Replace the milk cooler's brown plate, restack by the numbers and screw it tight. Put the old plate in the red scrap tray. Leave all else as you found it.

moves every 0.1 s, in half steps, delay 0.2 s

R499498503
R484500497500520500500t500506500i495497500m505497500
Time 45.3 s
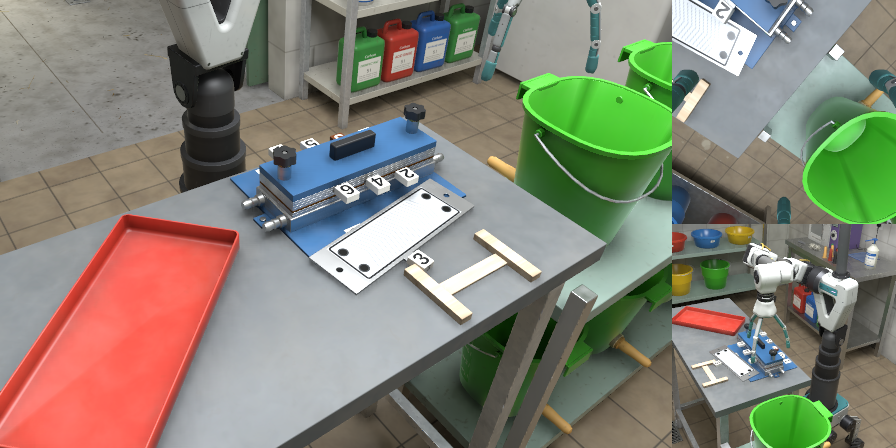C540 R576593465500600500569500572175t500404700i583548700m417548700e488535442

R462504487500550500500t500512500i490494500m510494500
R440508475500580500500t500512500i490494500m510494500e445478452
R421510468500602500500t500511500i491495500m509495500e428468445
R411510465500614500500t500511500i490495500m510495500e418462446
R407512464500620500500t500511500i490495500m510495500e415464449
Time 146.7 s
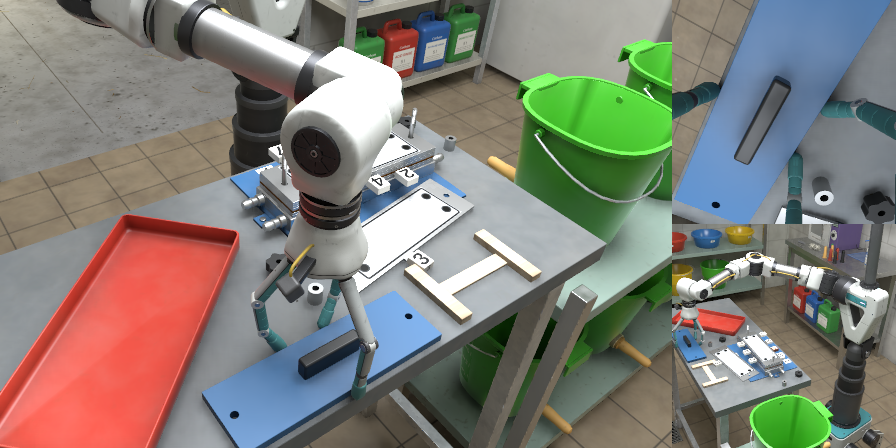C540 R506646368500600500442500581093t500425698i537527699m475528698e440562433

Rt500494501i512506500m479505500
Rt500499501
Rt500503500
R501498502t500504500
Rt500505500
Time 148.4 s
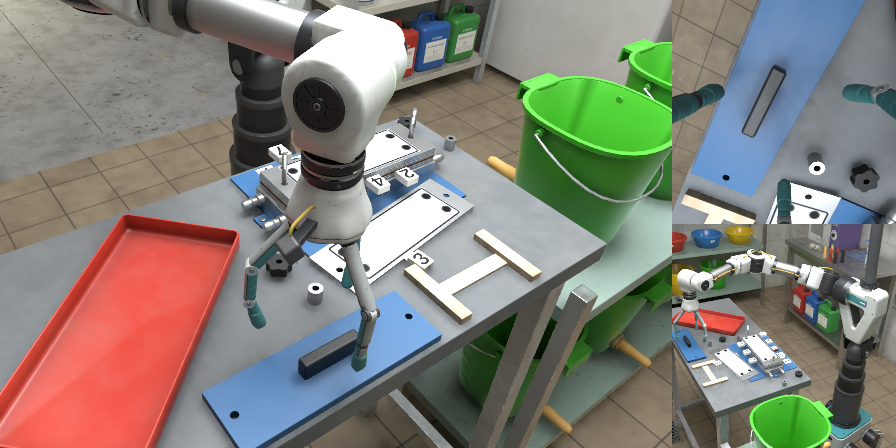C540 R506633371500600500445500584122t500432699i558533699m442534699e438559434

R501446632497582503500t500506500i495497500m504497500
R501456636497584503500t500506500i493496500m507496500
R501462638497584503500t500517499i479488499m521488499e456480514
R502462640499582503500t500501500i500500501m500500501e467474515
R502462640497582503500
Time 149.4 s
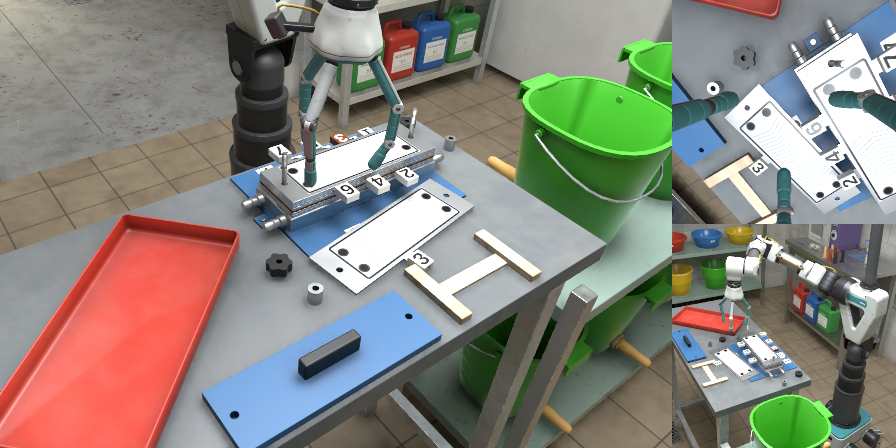C540 R507612422495600496549506587099t500444700i548528700m452528700e420545440

R500536613496568499500e506486505
R499566584498548501500e507506496
R501578550e503520491
R501564525
hold
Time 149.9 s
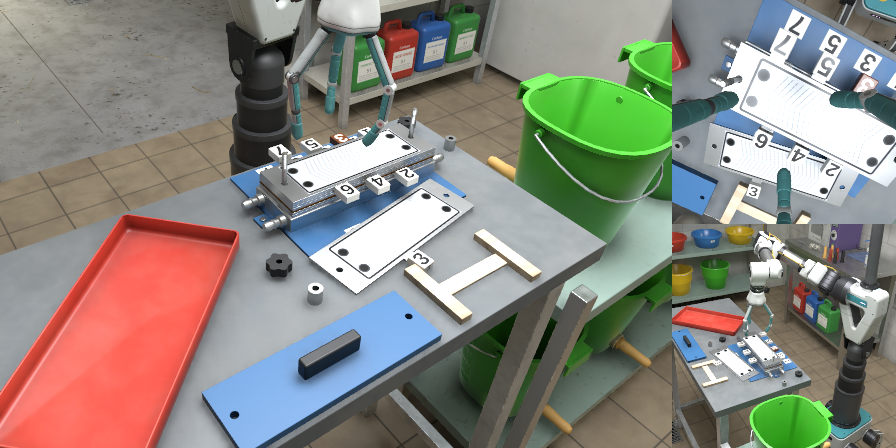C540 R507617445492600495584509553099t500444700i549528699m452528700e422540442

R499514504
hold
hold
hold
hold
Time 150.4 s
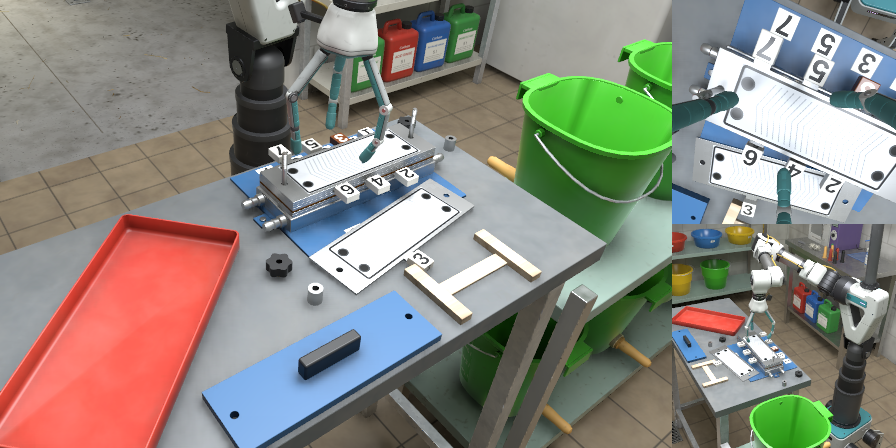C540 R507624447492600496585509551099t500444700i549528699m452528700e423542440

hold
hold
R501498502
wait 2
R498514501
R496528499
R496534499
R498528501499502498500
R499522503
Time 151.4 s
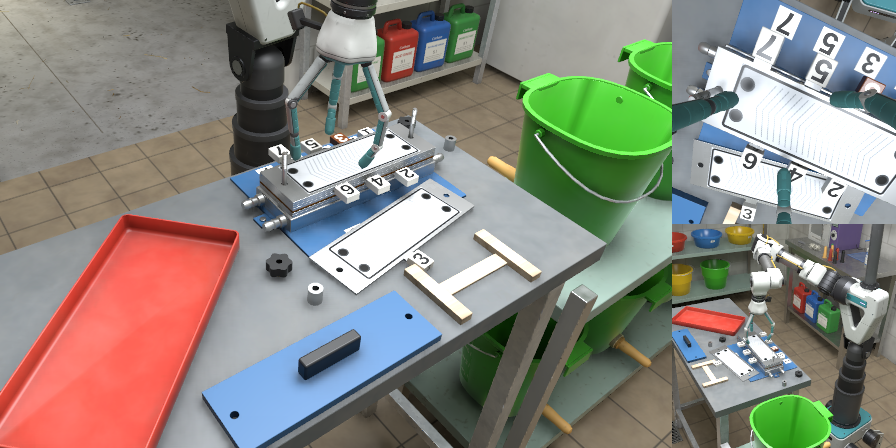C540 R507627446492600496585509551099t500444700i549528699m452528700e423544440

R499520504
hold
Rt500502500i497498501m502499500
R501500504t500508500i492496501m507496500
R503500503t500511500i489494500m510494500
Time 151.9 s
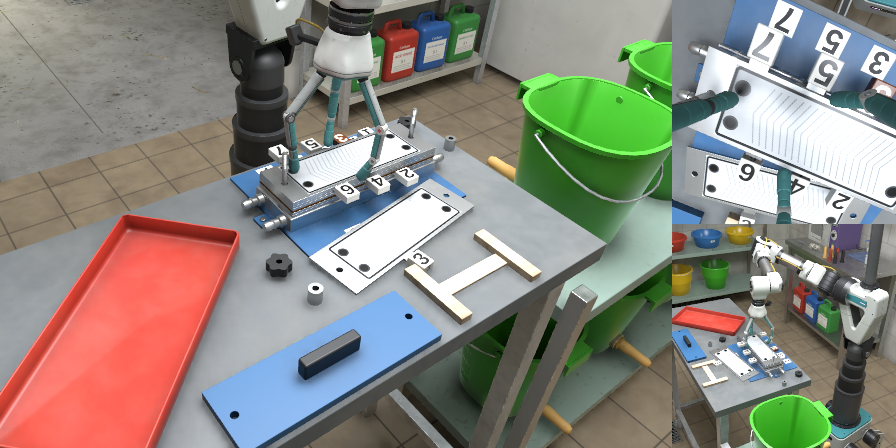C540 R507631446493600496586508551099t500444700i549528699m452528700e422546439

R504500505t500512500i490494500m510494500
Rt500512500i500501500m500501500
R504500505t500512500
Rt500501499i496500499m504500499
R504500507t500505498i485494498m515493498
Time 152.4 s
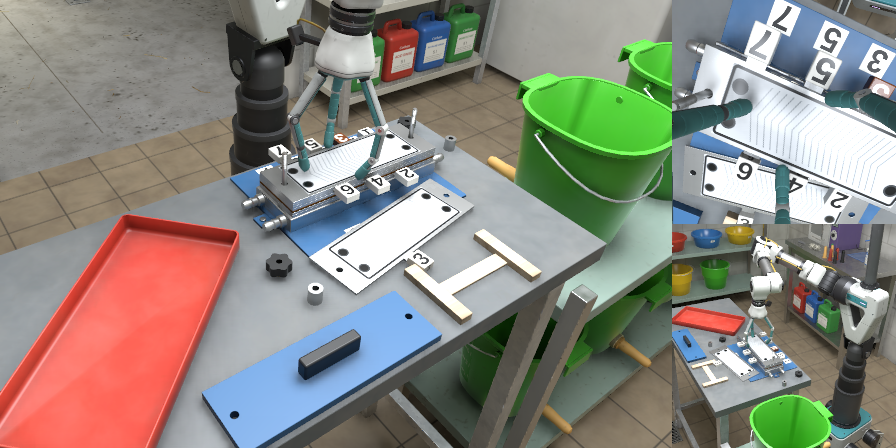C540 R508631446493600496586508551083t500460700i547524700m455524700e423546439

R504500507t500516495i471485495m529485495
R504500507t500525494i461481492m538481492
R504500505502500499500
R501500504501500497500t500508498
R501500502t500501500m539487492
